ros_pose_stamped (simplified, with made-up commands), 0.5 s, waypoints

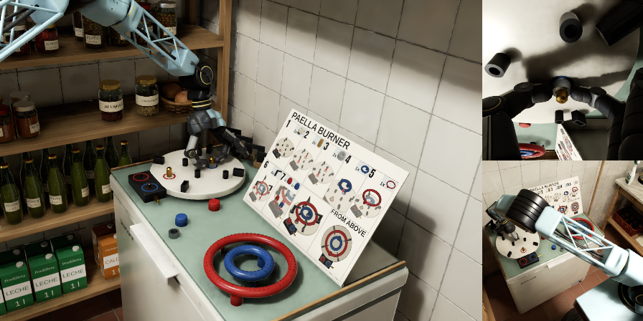R 820 255 901, 5 -29 -95, 100 1 5, 23, tips 0 -26 158, 30 111 168, 0 21 160, -30 111 167. Base. Camera 119 -906 1623, 51 73 -46, 83 -55 5
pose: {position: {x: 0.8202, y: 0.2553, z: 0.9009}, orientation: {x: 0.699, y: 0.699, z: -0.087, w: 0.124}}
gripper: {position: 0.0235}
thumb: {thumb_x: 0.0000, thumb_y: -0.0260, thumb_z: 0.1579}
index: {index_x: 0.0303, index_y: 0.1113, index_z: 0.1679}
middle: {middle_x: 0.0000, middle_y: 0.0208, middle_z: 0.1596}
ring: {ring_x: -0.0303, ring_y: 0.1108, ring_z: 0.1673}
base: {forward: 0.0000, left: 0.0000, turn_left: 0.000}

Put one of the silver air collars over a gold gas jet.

pose: {position: {x: 0.8201, y: 0.2549, z: 0.9004}, orientation: {x: 0.699, y: 0.699, z: -0.087, w: 0.124}}
gripper: {position: 0.0246}
thumb: {thumb_x: 0.0000, thumb_y: -0.0269, thumb_z: 0.1577}
index: {index_x: 0.0303, index_y: 0.1123, index_z: 0.1679}
middle: {middle_x: 0.0000, middle_y: 0.0219, middle_z: 0.1597}
